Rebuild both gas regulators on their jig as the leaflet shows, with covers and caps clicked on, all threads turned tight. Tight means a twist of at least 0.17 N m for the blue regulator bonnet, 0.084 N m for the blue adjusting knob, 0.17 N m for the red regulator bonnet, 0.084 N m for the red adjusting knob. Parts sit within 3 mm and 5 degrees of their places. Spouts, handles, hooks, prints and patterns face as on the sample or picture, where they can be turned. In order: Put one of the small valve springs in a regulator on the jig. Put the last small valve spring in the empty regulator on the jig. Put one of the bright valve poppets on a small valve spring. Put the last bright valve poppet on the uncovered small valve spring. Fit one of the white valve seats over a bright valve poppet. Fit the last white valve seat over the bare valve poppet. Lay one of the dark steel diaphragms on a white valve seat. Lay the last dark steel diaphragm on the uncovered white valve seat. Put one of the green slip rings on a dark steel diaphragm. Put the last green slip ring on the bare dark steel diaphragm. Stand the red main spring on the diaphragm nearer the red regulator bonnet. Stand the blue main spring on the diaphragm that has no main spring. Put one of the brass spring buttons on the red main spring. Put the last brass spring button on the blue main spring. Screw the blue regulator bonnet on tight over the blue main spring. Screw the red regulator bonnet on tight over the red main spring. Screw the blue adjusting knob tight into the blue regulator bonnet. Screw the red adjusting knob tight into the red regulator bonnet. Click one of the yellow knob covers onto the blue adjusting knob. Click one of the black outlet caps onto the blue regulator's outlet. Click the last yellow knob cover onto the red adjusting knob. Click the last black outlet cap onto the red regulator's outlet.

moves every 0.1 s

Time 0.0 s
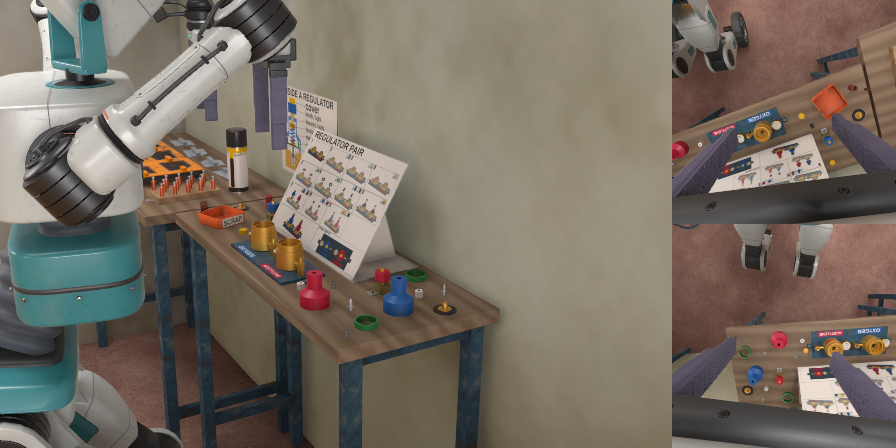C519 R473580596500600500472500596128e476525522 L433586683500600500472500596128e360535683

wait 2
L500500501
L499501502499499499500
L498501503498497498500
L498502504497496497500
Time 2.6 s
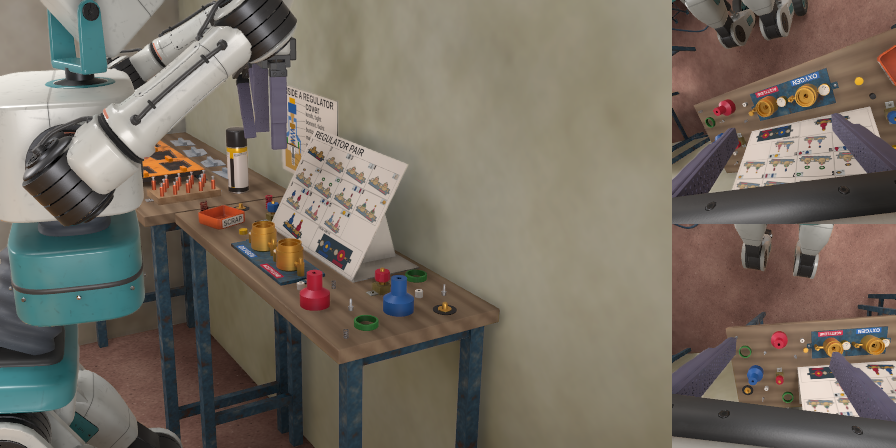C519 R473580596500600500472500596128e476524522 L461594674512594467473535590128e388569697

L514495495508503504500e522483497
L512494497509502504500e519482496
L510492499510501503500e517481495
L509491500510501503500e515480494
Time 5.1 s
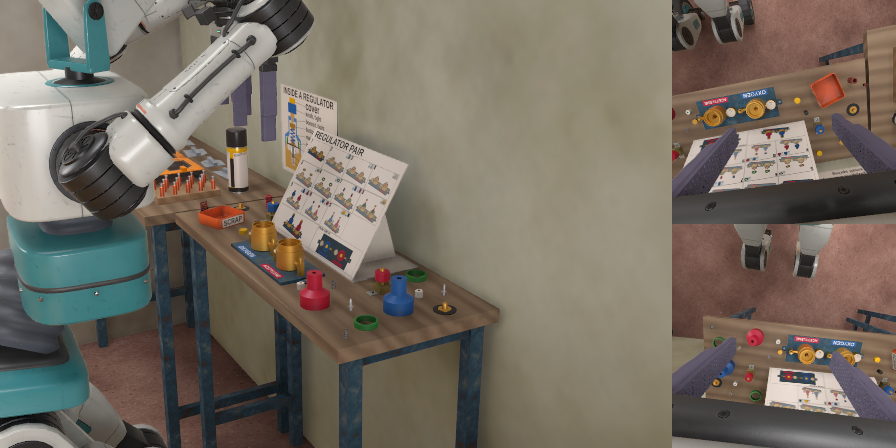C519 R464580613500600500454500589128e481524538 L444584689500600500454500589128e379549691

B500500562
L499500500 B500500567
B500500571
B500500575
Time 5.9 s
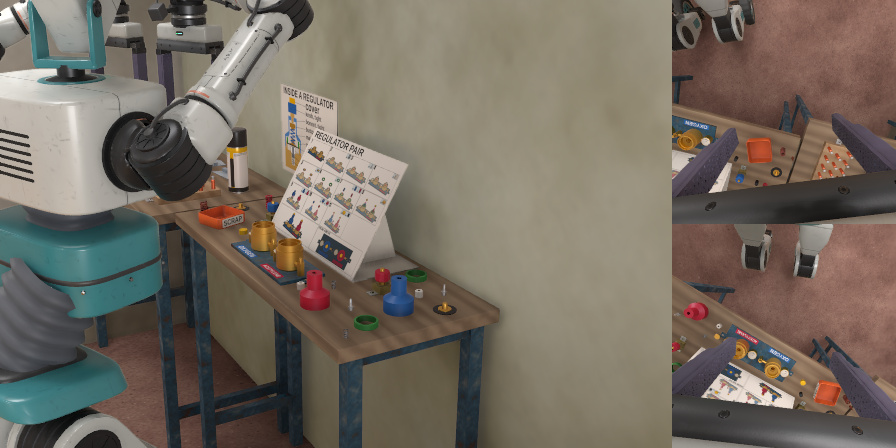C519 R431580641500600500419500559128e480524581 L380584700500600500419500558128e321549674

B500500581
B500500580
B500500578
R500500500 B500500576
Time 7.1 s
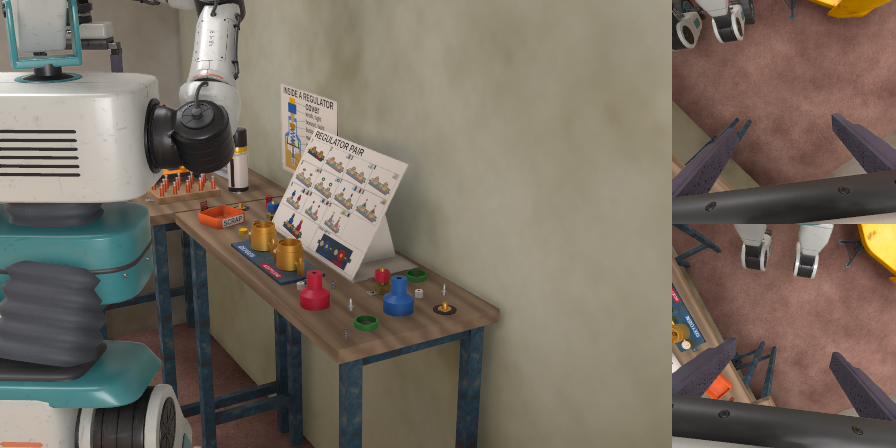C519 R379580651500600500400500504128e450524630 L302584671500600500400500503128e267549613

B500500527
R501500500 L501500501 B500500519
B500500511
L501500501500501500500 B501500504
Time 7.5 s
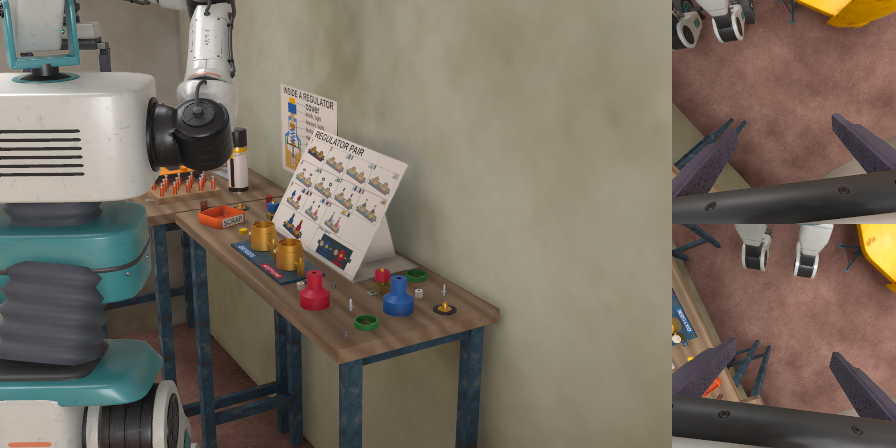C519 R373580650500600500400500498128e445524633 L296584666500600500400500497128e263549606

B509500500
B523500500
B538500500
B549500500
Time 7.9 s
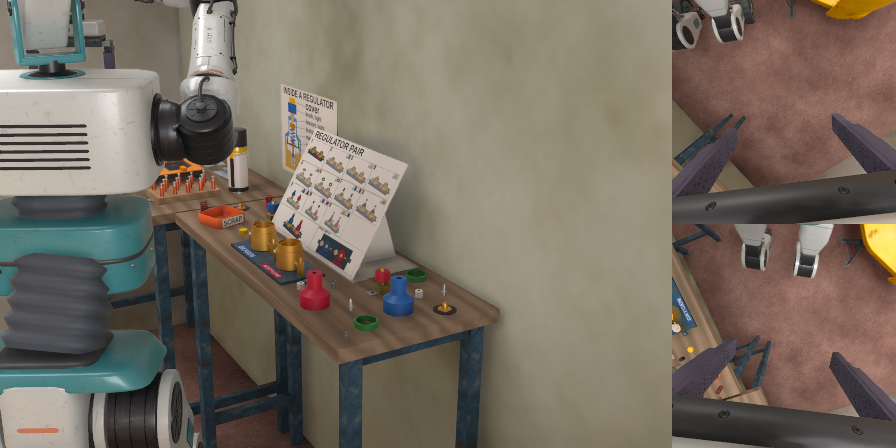C519 R373580662500600500400500498128e445524642 L296584678500600501400500498128e263549615

B556500500
B557500501
B553500500
B545500500
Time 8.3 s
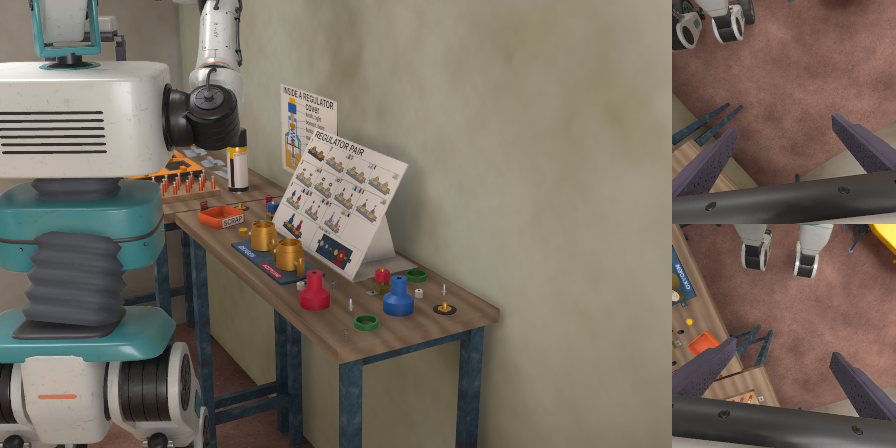C519 R372580686500600500400500498128e445524667 L295585703500600500400500498128e263549640

B533500500
B518500500
B505500498
B499500493
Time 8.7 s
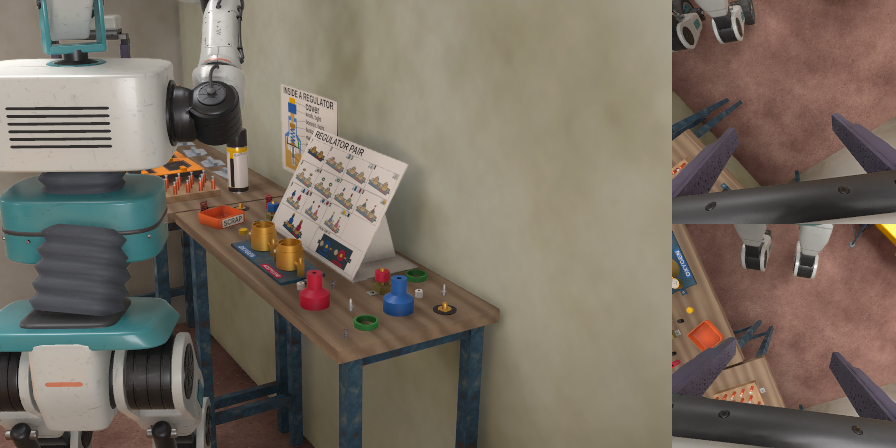C519 R372580693500600500400500498128e444525677 L295584710500600500400500498128e263549650

B499500484
B502500474
R501500502 B504500466
R502500501 L501500501 B505500458
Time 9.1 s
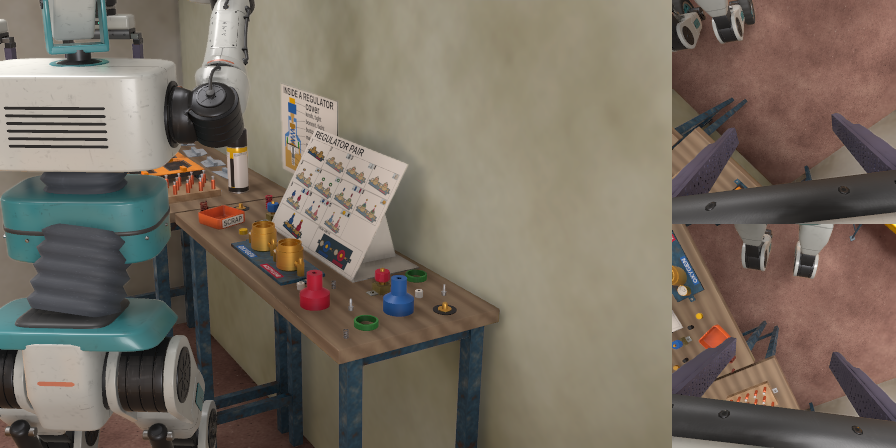C519 R380580695500600500400500507128e450524673 L305584718500600500400500507128e266549659

B506500450
B506500443
B506500437
L501500500 B507499432
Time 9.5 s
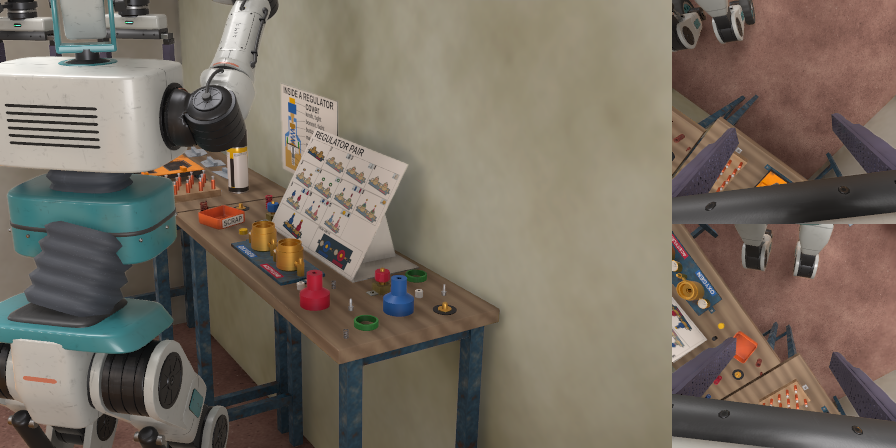C519 R395580697500600500402500522128e462525664 L324584732500600500403500522128e278549682

B507499428
B507499424
B508500421
B508500420
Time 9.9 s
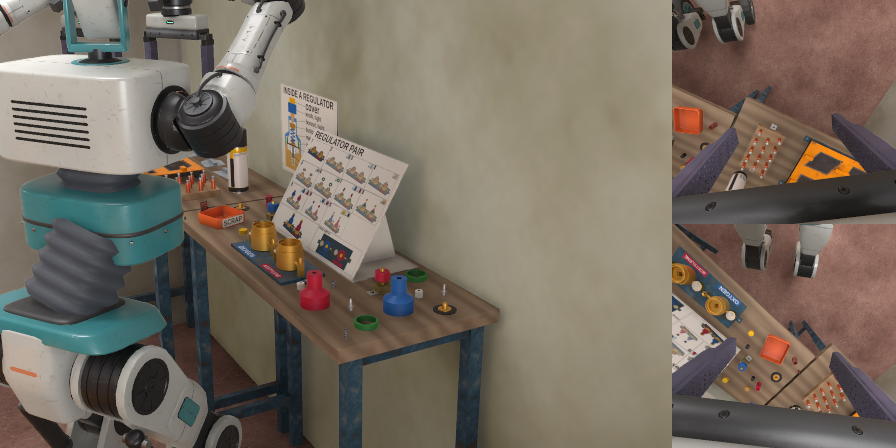C519 R421580696500600500412500547128e475525648 L362584748500600500412500547128e301549708

B508500421
B508499422
B507499423
B507499426
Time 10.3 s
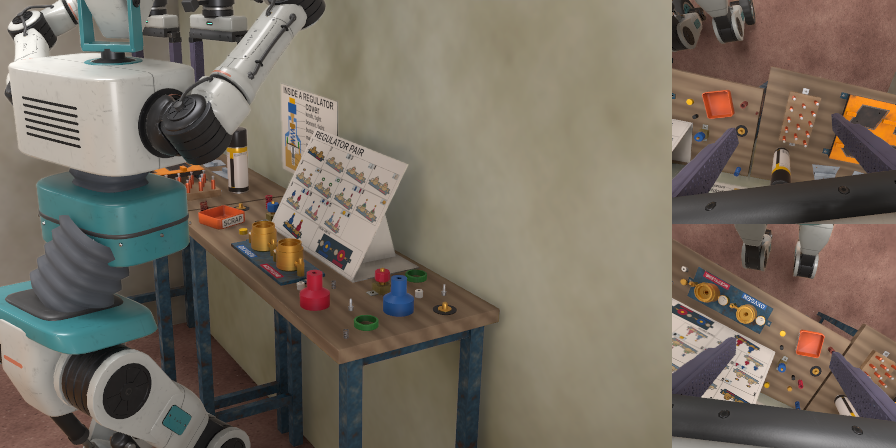C519 R443580688500600500426500567128e484525629 L398584753500600500426500567128e330549729

B507500430
L500500500500500500500 B506500435
B506500440
B505499447
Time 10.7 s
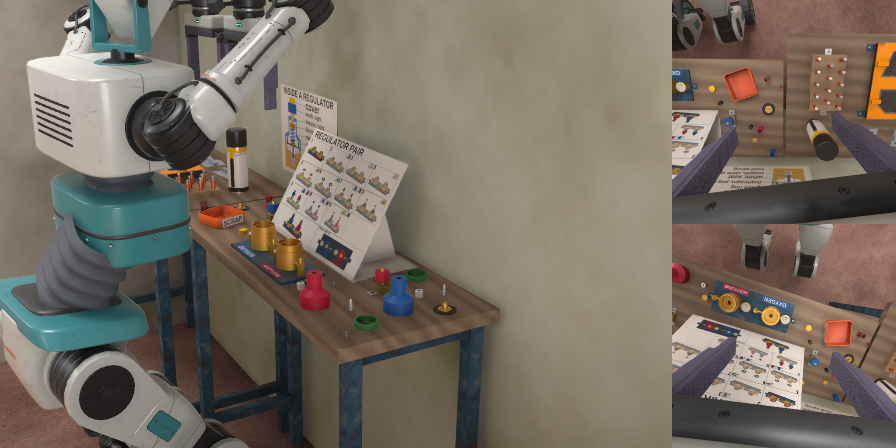C519 R459580678500600500440500580128e487525611 L428584750500600500440500580128e357548741

L499500500 B504500455
B504500462
B503500470
L500500501 B502500479
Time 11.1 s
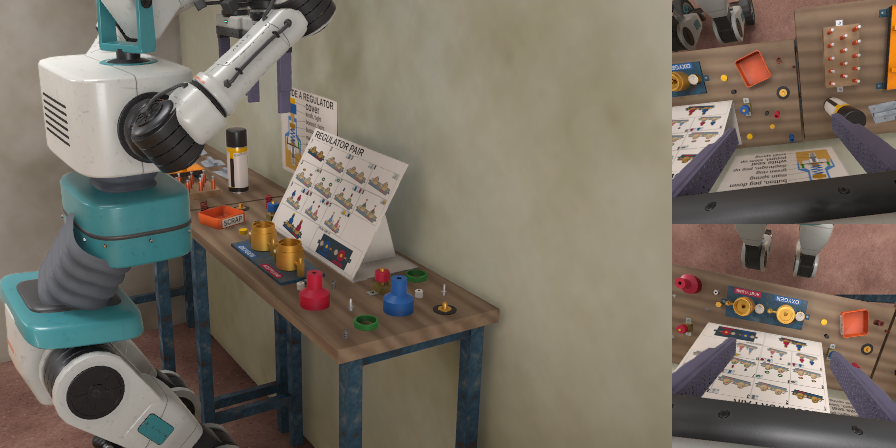C519 R467580672500600500449500586128e488525601 L443584747500600500449500586128e375549746

R499500500 B501500489
L498500501
R499500501
hold
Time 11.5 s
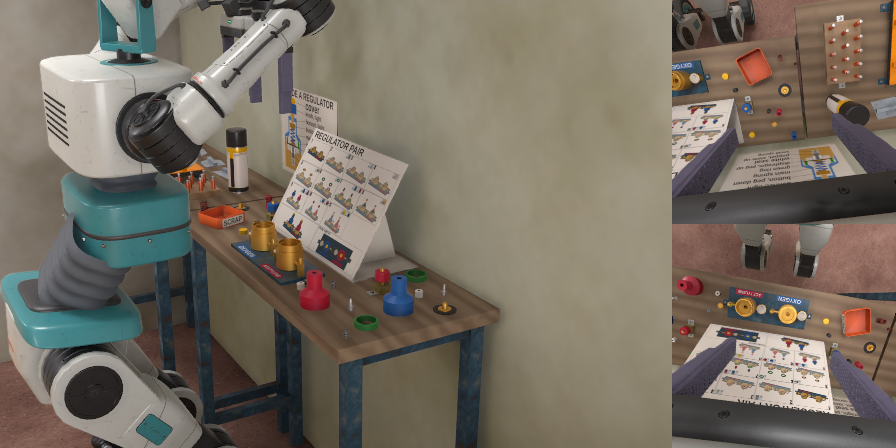C519 R468580671500600500450500587128e488525599 L445584747500600500450500587128e377549746

hold
R504509493500500500460 L499511500500500500460e495500500
R509518484500500500460 L497524499500500500460e489503501
R515527476500500500460 L496536499500500500460
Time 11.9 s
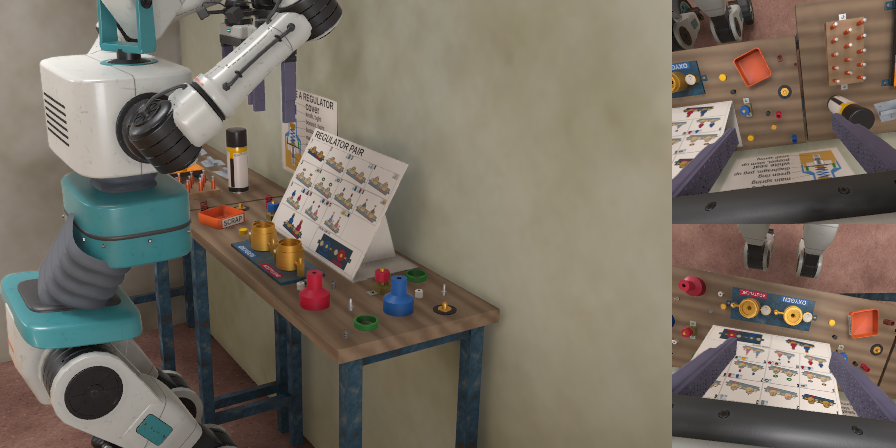C519 R470585666500600500450500587115e491526596 L444591746500600500451500587128e374549746

R519534471500500500460 L496545499
R520537468500501500460 L496550499500501500460
R520537467499501500460 L497551500500501500460
R520537467499500500460e516516468 L497551500500500500460
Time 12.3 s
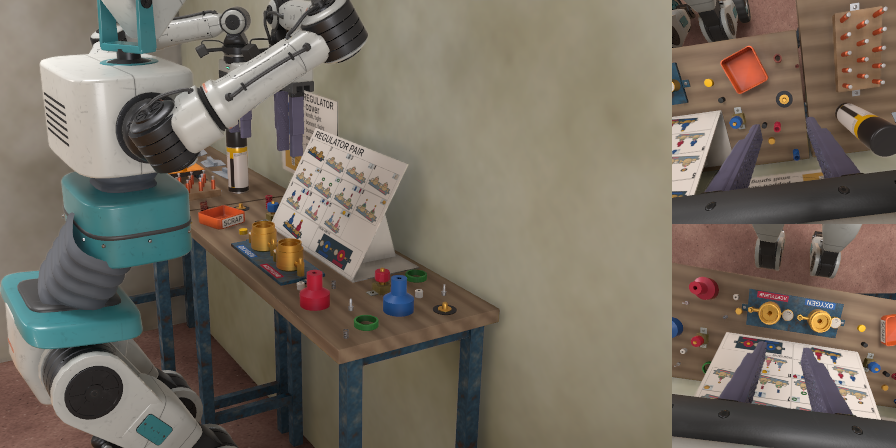C519 R479602652500600500451500587037e501533582 L443614746500600500451500587050e369558748

R520538468500500500475e514516467 L497551499500500500463
R520538468e513519467 L497550499
R520538467e511520468 L498550500
R519538468e509522468 L499550500500501499500
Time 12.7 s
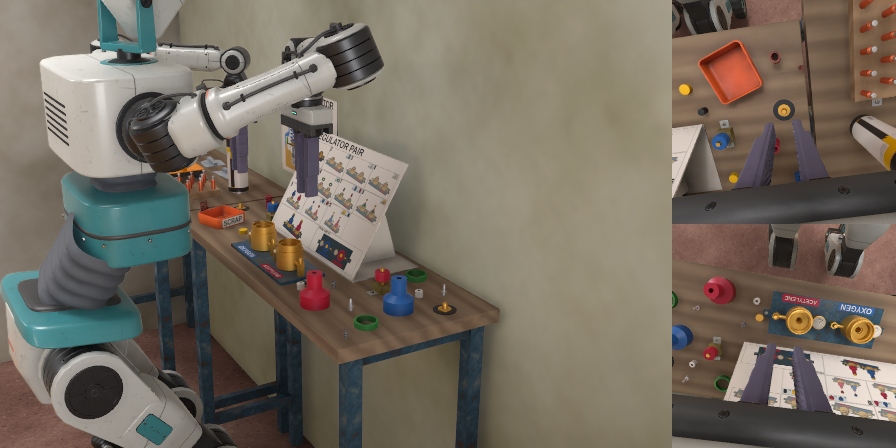C519 R487617639500600501451500587023e507541567 L442634746499600500451499587024e367564749

R519538469e506521470 L499547499
R519540470499501500500e504520471 L499537499
R518541471 L500526500
R515543474 L500513501
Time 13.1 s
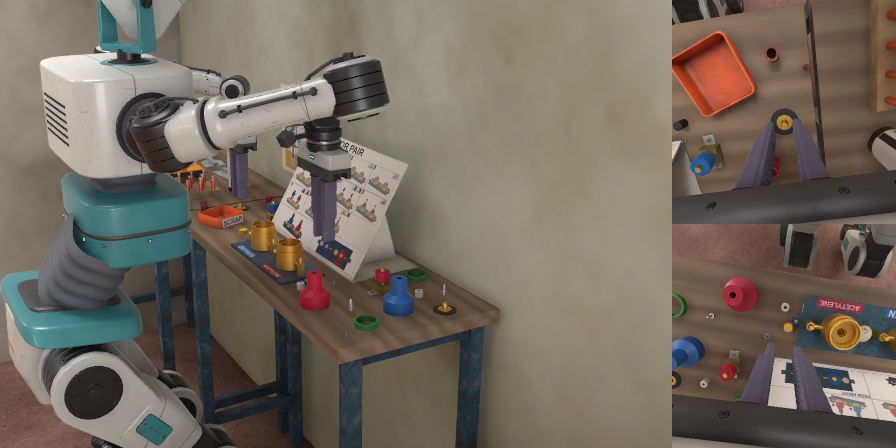C519 R496637625500600500452500588023e509551554 L441651746500600500452500588024e368569749

R513542479 L500503500
R509536486
R504527493
R502514497
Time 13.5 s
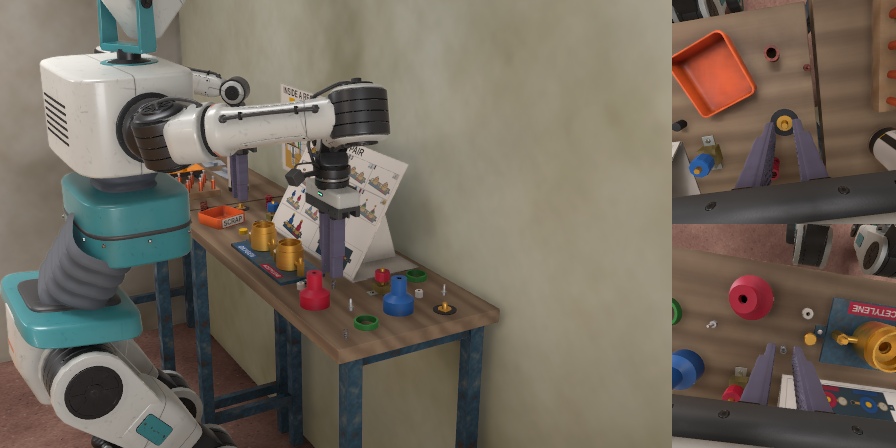C519 R499652619500600500452500587023e510560549 L441651746500600500452500588024e368569749

L500500500
hold
hold
hold
R500506501
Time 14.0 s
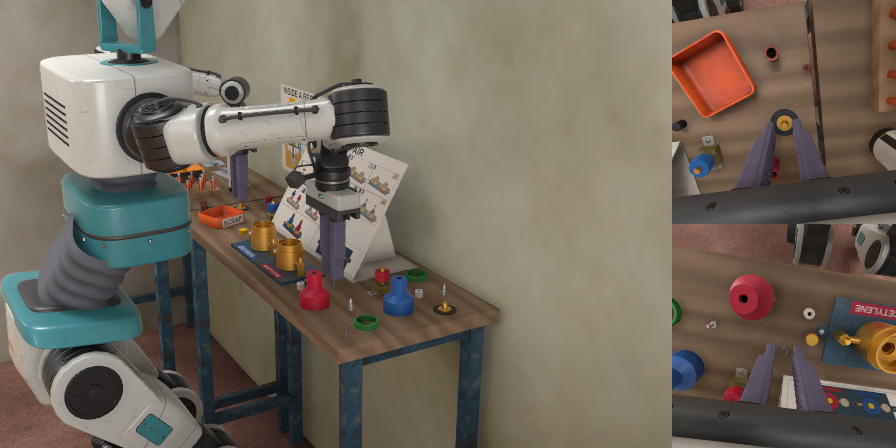C519 R500652619500600500452500588023e510560549 L441651746500600500452500588024e368569749

R501512502
R501511501
R500505500
R500502500
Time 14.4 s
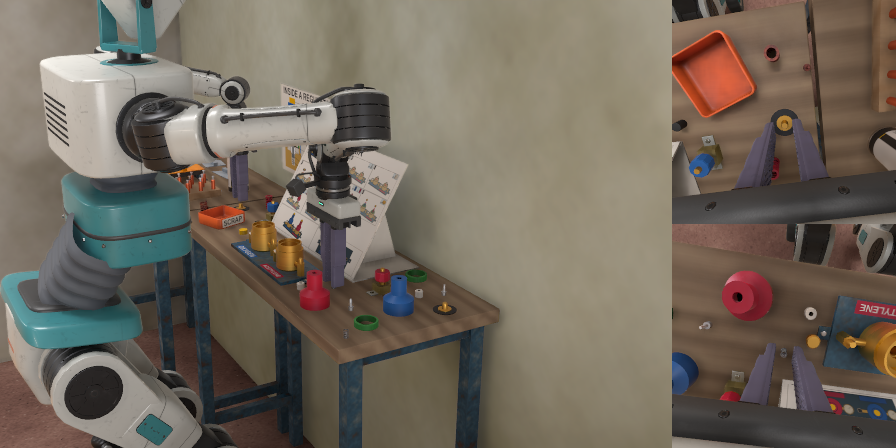C519 R500656620500600500452500588023e510562550 L441651746500600500452500588024e368569749

hold
hold
R500500499501500500484
hold
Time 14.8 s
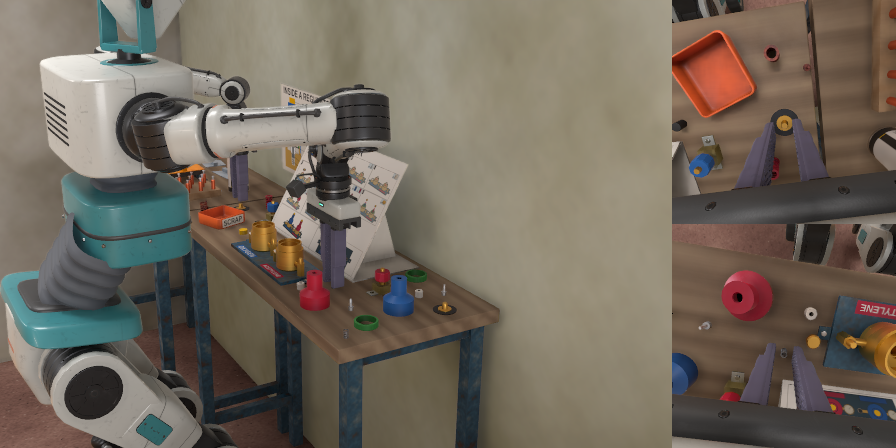C519 R500656620500600500452500588023e510562550 L441651746500600500452500588024e368569749

R500500500
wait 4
R500500500500500500497
hold
hold
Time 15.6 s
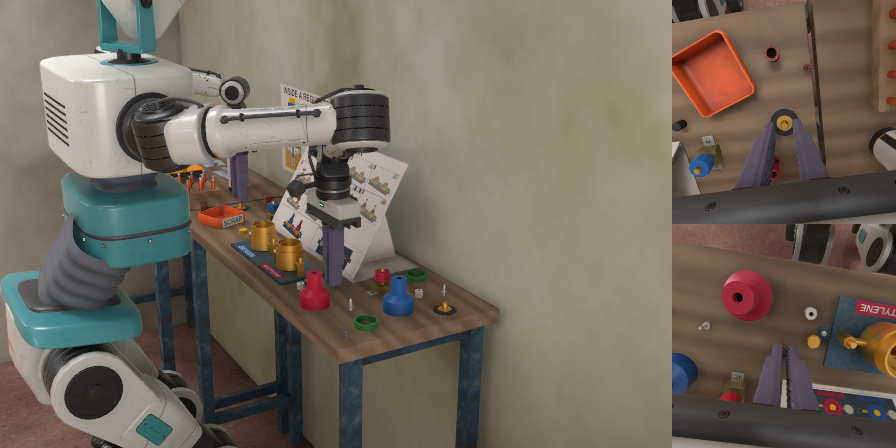C519 R500656620500600501452500588007e510562549 L441651746500600500452500588024e368569749

R499489504e499490504
R497478510e500487507
R492473522e502487519
R488473533e503486532
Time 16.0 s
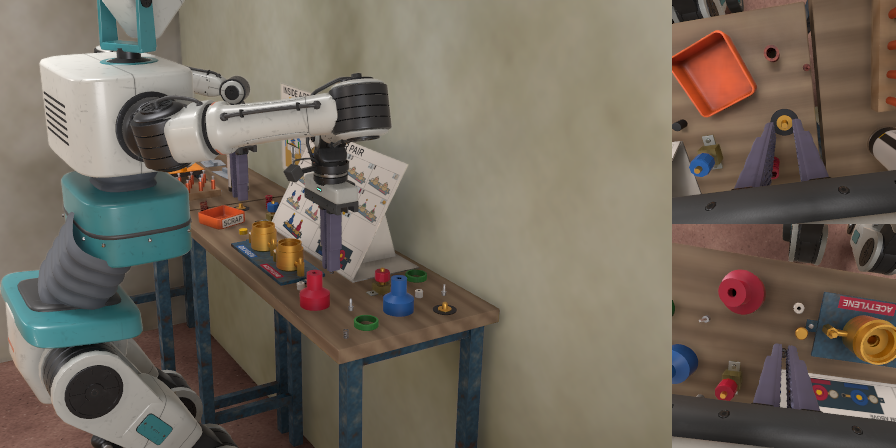C519 R498648625500600501452499588007e510558554 L441651745500600500452500588024e368569749

R486474540e501485541
R484476543
R480480543
R475483543
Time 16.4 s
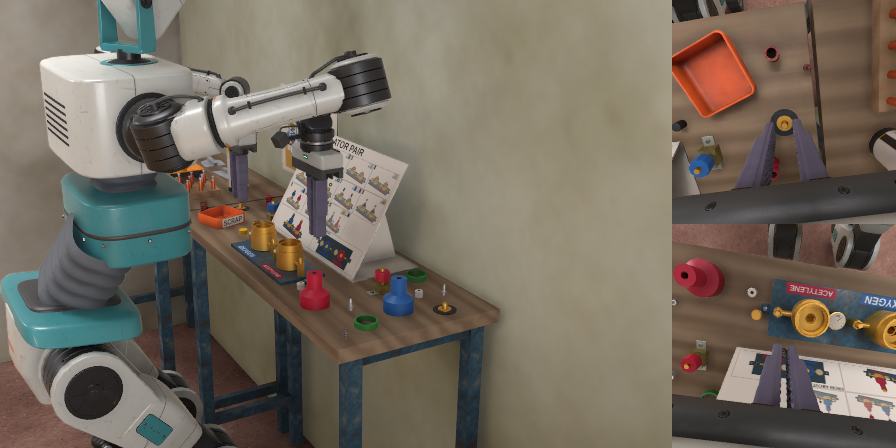C519 R491637643500600500452500588007e510552573 L441651746500600500452500588024e368569749

R470487540
R466491538e488492544
R462496535e485493544
R460500532
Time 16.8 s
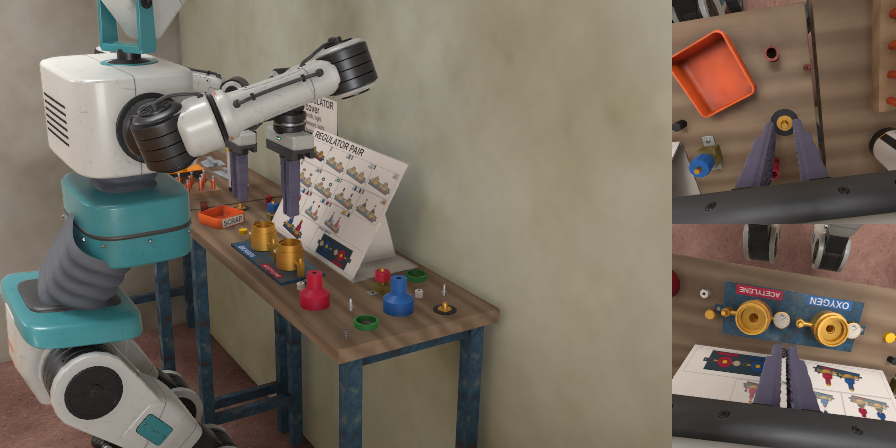C519 R476633660500600500452500588007e505549593 L441651746500600500452500588024e368569749

R463507528
R469514523
R481519514
R493520506
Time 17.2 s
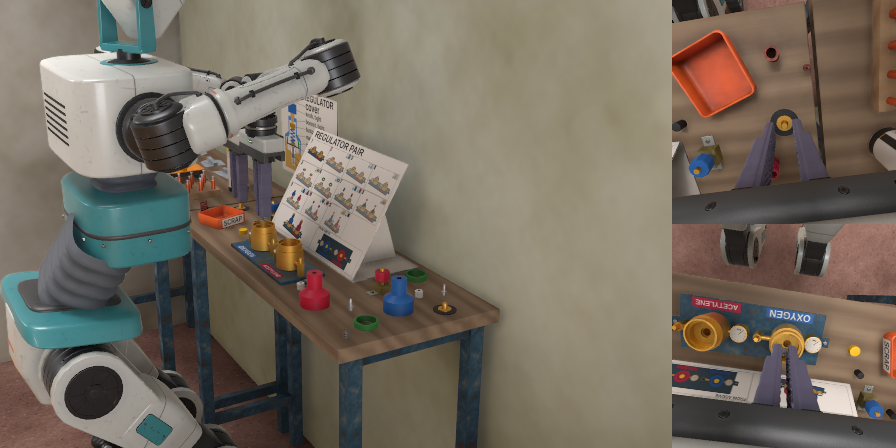C519 R463637669500600500452500588007e499552607 L441651746500600500452500588024e368569749

R499513502
hold
hold
hold
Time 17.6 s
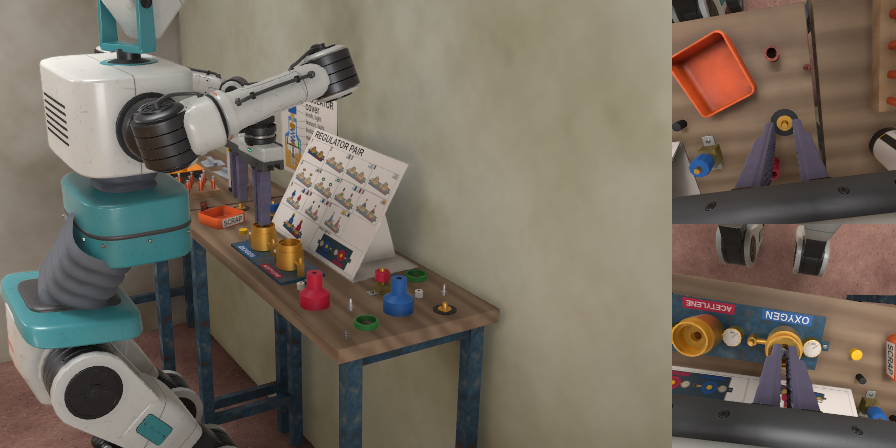C519 R462642670500600500452500588007e499554608 L441651746500600500452500588024e368569749

R500502500
R500505499
R500505499
R501503500
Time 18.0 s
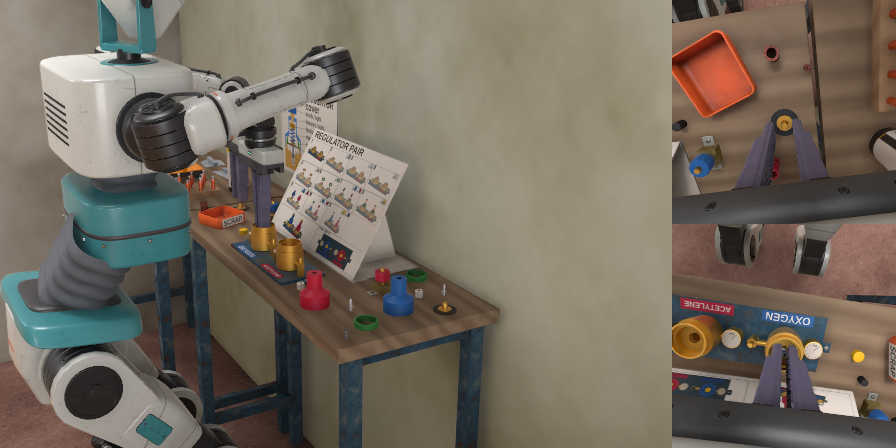C519 R462643670500600501452500588007e499554608 L441651746500600500452500588024e368569749

hold
hold
R500500500499500500500
hold
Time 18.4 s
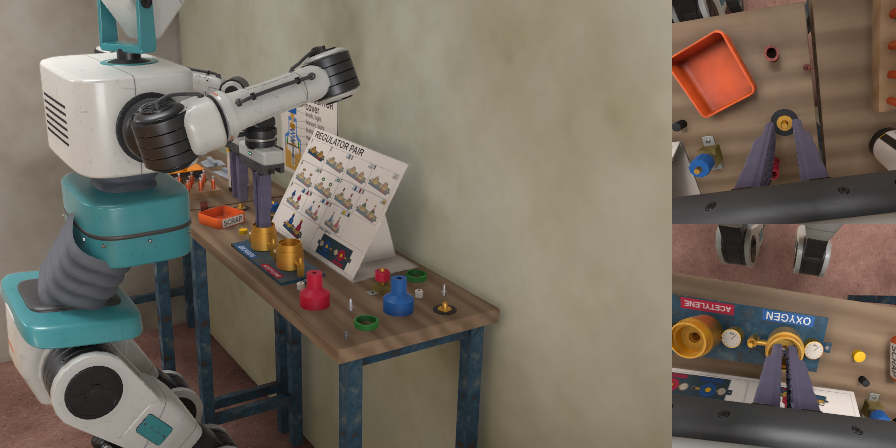C519 R462644670500600500452500588007e499555608 L441651746500600500452500588024e368569749

hold
R500500501
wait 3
R499500500500500500505
hold
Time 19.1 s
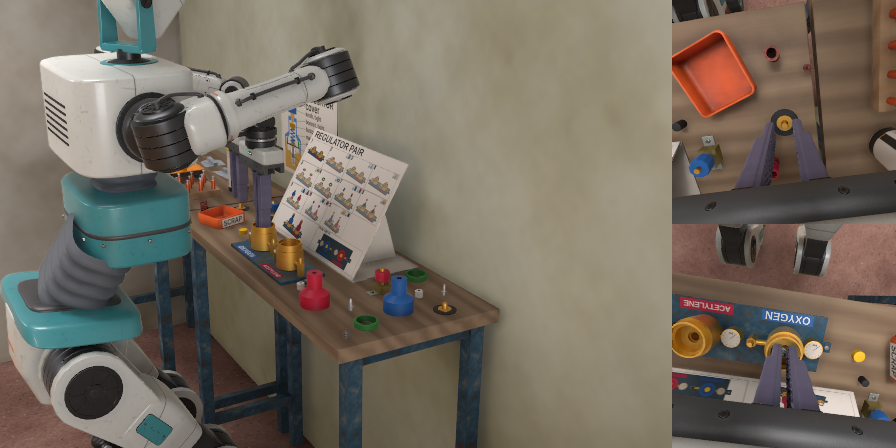C519 R462644670500600500452500588007e499555609 L441651746500600500452500588024e368569749

hold
hold
hold
hold
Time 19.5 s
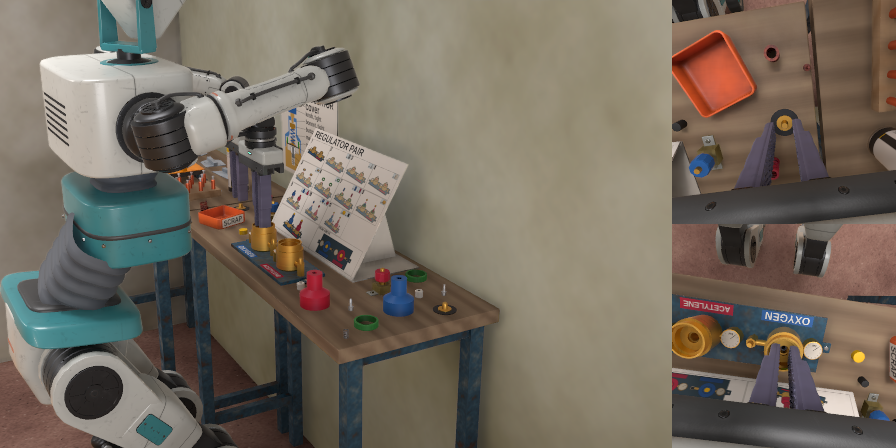C519 R462644670500600500452500588012e499555609 L441651746500600500452500588024e368569749

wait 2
R501499500
R501490498
R503481494500500500511
R508482480
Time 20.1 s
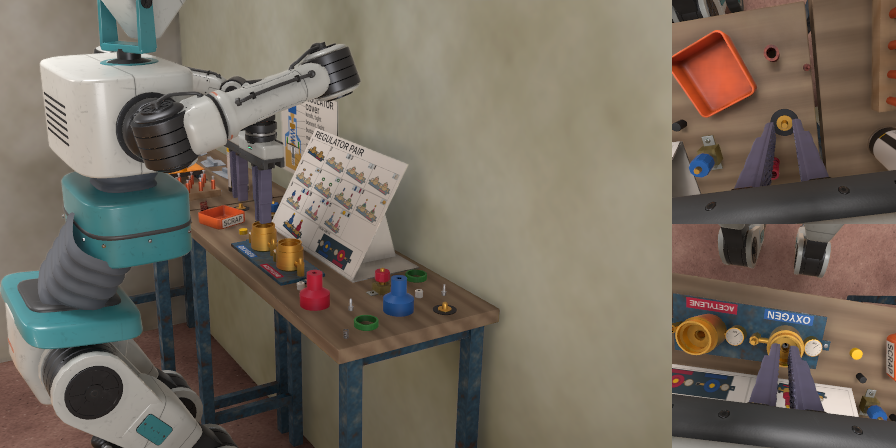C519 R463639669500600500452500588012e499552607 L441651746500600500452500588024e368569749

R514487466e514487466
R517493458e516488457
R518499454
R519502452
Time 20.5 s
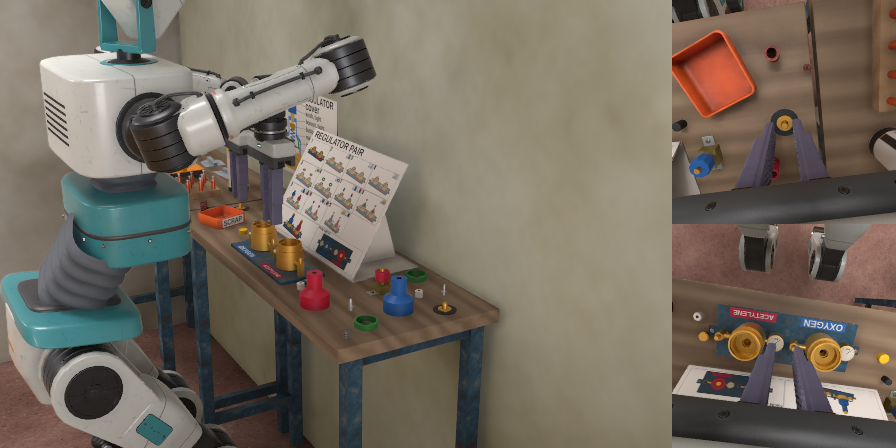C519 R470636652500600500452500588023e506548589 L441651746500600500452500588024e368569749

R520502452
R520502451
R519502451e503502444
R519502452e499503442
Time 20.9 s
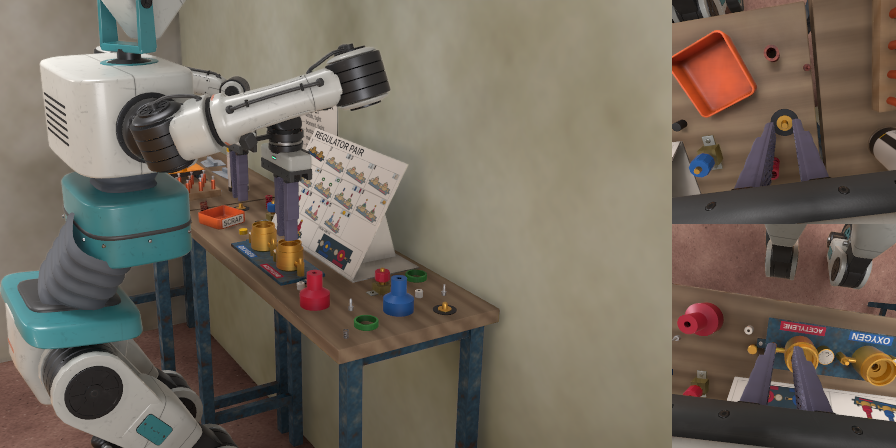C519 R478637630500600501452499588023e509549564 L441651746500600500452500588024e367569749

R520501453e494506442
R520502452e489509441
R519502452e484514440
R519502452e478515441
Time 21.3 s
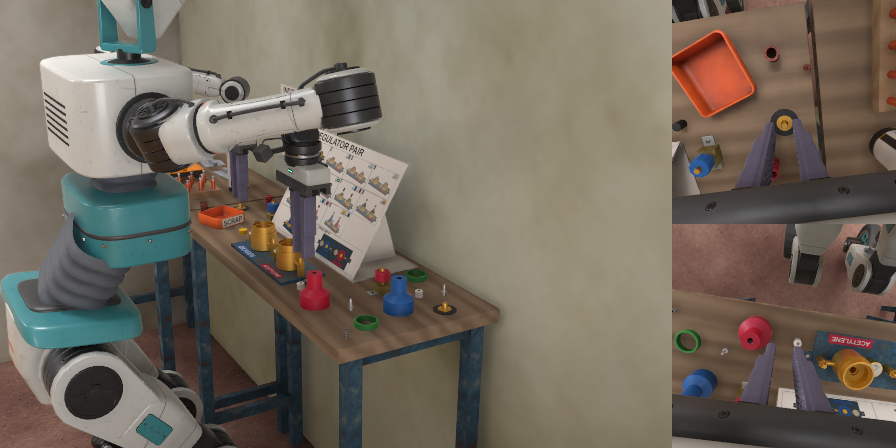C519 R487638609500600501452499588023e504554537 L441651746500600500452500588024e367569749

R520502452e472517442
R520501452
R520502452
R520505452
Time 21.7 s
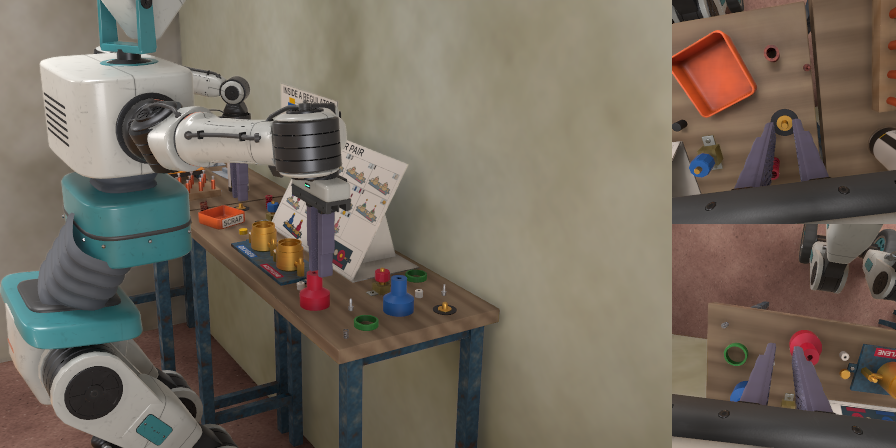C519 R495638588500600501452499587023e490564513 L441651746500600500452500588024e367569749

R520509453
R519517457
R516523463
R511525475
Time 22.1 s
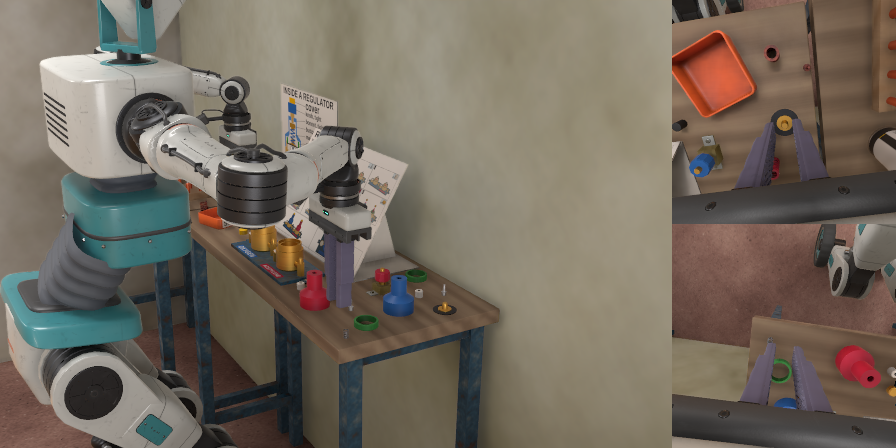C519 R503645569500600501452499587023e473575500 L441651746500600500452500588024e367569749

R505522488
R502513496
hold
hold
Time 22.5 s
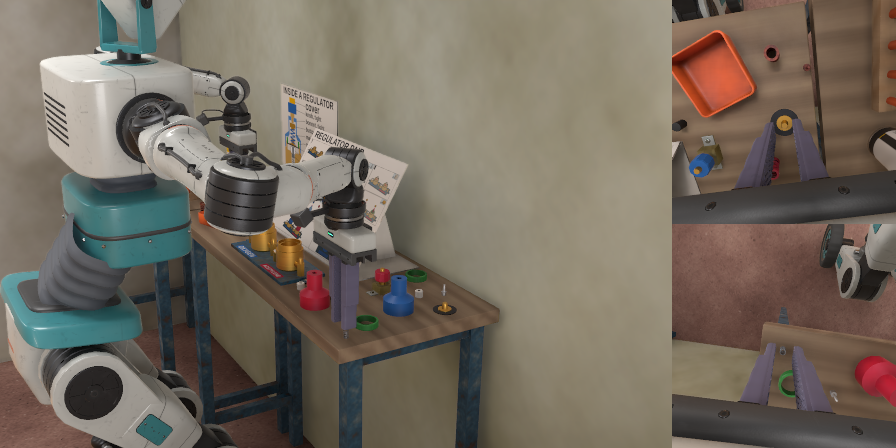C519 R504652566500600500452500588023e472576499 L441651746500600500452500588024e368569749

hold
R502506500
R503511500
R502510500
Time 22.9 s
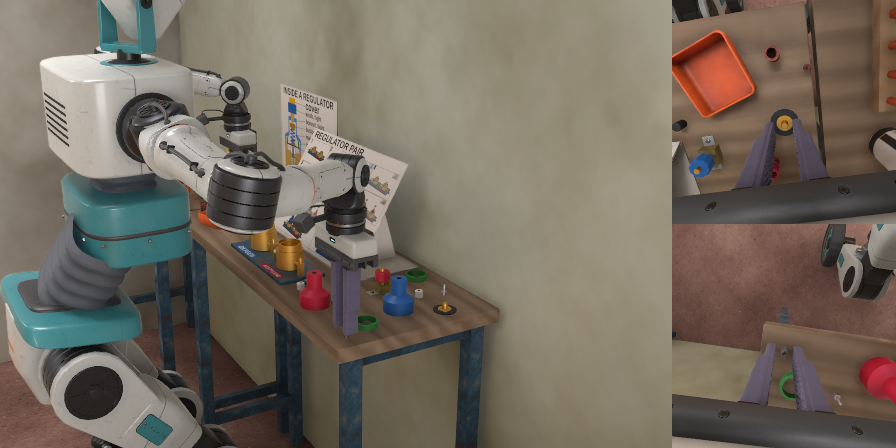C519 R505655566500600500452500588023e472576499 L441651746500600500452500588024e368569749

R501505500
R500502500
hold
hold
R500500500501500500484
